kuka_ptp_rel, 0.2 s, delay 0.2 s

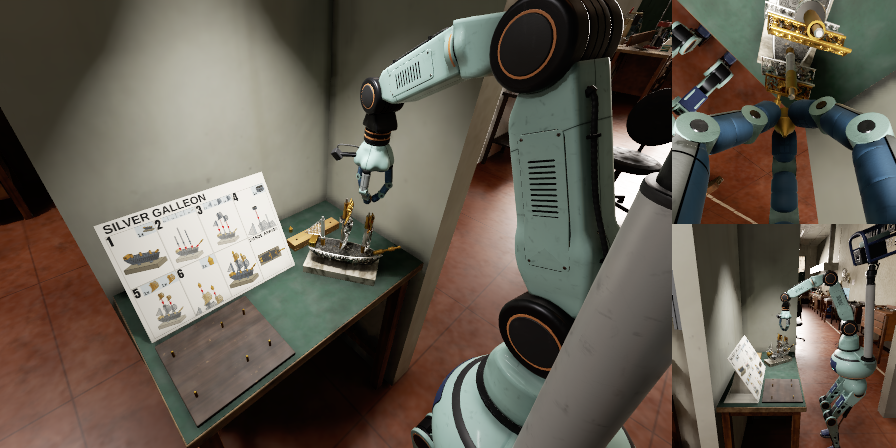R joints 14 13 100 3 60 55, 447 -106 267, 0 1 -100, 34 -94 -1, 8, tips 0 -11 146, 11 6 146, -11 6 146. Torso joints 285. Base. Camera -10 448 705, 58 -56 -60, -67 -74 5

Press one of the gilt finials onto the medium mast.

PTP_REL {A1 0.07, A2 0.24, A3 0.10, A4 0.03, A5 -0.34, A6 -0.09}
GRIP(0.0)
